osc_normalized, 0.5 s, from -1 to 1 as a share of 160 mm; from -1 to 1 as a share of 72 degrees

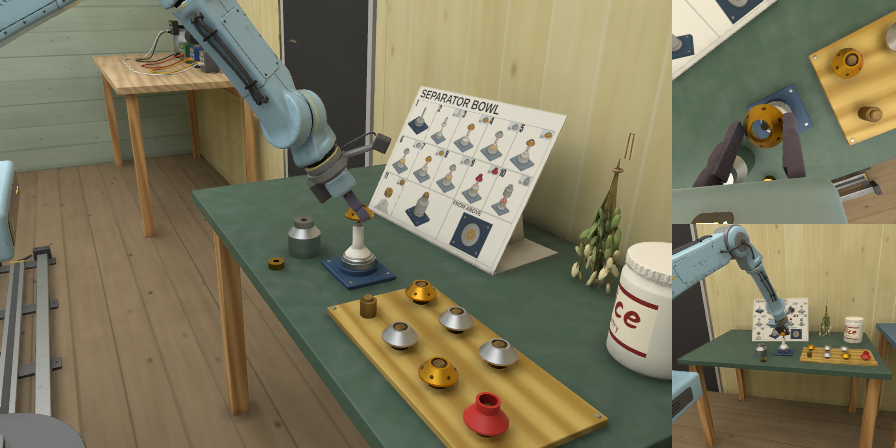R 702 -256 111, 54 -15 -82, -26 -97 1, 46. Base. Camera 285 -1022 449, 40 83 -38, 90 -43 0

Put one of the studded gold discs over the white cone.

[0.002, 0.006, -0.049, 0.005, -0.002, -0.001, -0.02, 0.000, 0.000, 0.000]
